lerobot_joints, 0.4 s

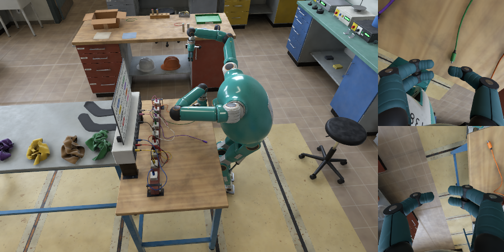R joints 95 114 -60 100 111 -100 -75, 393 -494 274, 1 1 -100, 1 100 1, 24, tips 0 -21 130, 12 20 130, -12 20 130. L joints 107 32 -74 131 87 -90 -109, 265 -12 99, 0 0 -100, 62 -78 0, 24, tips 0 21 129, 12 -20 130, -12 -20 130. Torso joints 419. Base. Camera 191 1329 1300, 9 -71 -70, -99 -11 -1
{"right_j1.pos": 94.9, "right_j2.pos": 113.6, "right_j3.pos": -59.6, "right_j4.pos": 100.2, "right_j5.pos": 110.7, "right_j6.pos": -99.8, "right_j7.pos": -75.0, "right_grip.pos": 19, "right_thumb_x.pos": 0.0, "right_thumb_y.pos": -21.0, "right_thumb_z.pos": 129.6, "right_index_x.pos": 11.5, "right_index_y.pos": 20.2, "right_index_z.pos": 130.3, "right_middle_x.pos": -11.5, "right_middle_y.pos": 20.3, "right_middle_z.pos": 130.3, "left_j1.pos": 106.5, "left_j2.pos": 31.7, "left_j3.pos": -74.3, "left_j4.pos": 131.3, "left_j5.pos": 87.4, "left_j6.pos": -90.3, "left_j7.pos": -109.4, "left_grip.pos": 19, "left_thumb_x.pos": 0.0, "left_thumb_y.pos": 21.1, "left_thumb_z.pos": 129.3, "left_index_x.pos": 11.5, "left_index_y.pos": -20.2, "left_index_z.pos": 130.1, "left_middle_x.pos": -11.5, "left_middle_y.pos": -20.0, "left_middle_z.pos": 130.1, "t1.pos": 418.5, "forward.pos": 0.0, "left.pos": 0.0, "turn_left.pos": 0.0}

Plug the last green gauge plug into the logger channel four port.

{"right_j1.pos": 95.0, "right_j2.pos": 113.6, "right_j3.pos": -59.4, "right_j4.pos": 100.5, "right_j5.pos": 110.6, "right_j6.pos": -100.0, "right_j7.pos": -74.7, "right_grip.pos": 19, "right_thumb_x.pos": 0.0, "right_thumb_y.pos": -21.8, "right_thumb_z.pos": 128.8, "right_index_x.pos": 11.5, "right_index_y.pos": 20.1, "right_index_z.pos": 130.3, "right_middle_x.pos": -11.5, "right_middle_y.pos": 20.3, "right_middle_z.pos": 130.4, "left_j1.pos": 106.4, "left_j2.pos": 32.0, "left_j3.pos": -74.3, "left_j4.pos": 131.7, "left_j5.pos": 87.2, "left_j6.pos": -90.2, "left_j7.pos": -109.3, "left_grip.pos": 19, "left_thumb_x.pos": 0.0, "left_thumb_y.pos": 21.4, "left_thumb_z.pos": 129.4, "left_index_x.pos": 11.5, "left_index_y.pos": -20.3, "left_index_z.pos": 130.1, "left_middle_x.pos": -11.5, "left_middle_y.pos": -20.1, "left_middle_z.pos": 130.0, "t1.pos": 418.5, "forward.pos": 0.4, "left.pos": -25.7, "turn_left.pos": -3.7}
